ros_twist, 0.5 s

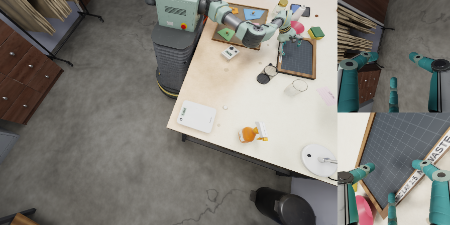R 45 -795 795, 1 -63 -78, 0 78 -63, 93, tips 0 -52 147, 50 21 147, -51 23 147. L 343 568 889, 28 74 -61, 70 -59 -40, 73, tips 0 45 146, 39 -22 146, -39 -22 146. Base. Camera -946 -337 1625, 30 19 -94, 35 -93 -8

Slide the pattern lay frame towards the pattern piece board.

right_twist: {linear: {x: 0.002, y: -0.029, z: 0.035}, angular: {x: 0.00, y: 0.00, z: 0.00}}
right_gripper: {position: 0.052}
right_thumb: {thumb_x: 0.000, thumb_y: 0.025, thumb_z: 0.000}
right_index: {index_x: -0.032, index_y: -0.022, index_z: 0.000}
right_middle: {middle_x: 0.029, middle_y: -0.021, middle_z: -0.001}
left_twist: {linear: {x: 0.000, y: -0.001, z: 0.000}, angular: {x: 0.00, y: 0.00, z: 0.00}}
left_gripper: {position: 0.073}
left_thumb: {thumb_x: 0.000, thumb_y: 0.000, thumb_z: 0.000}
left_index: {index_x: 0.000, index_y: 0.000, index_z: 0.000}
left_middle: {middle_x: 0.000, middle_y: 0.000, middle_z: 0.000}
cmd_vel: {linear: {x: 0.000, y: 0.001}, angular: {z: 0.000}}
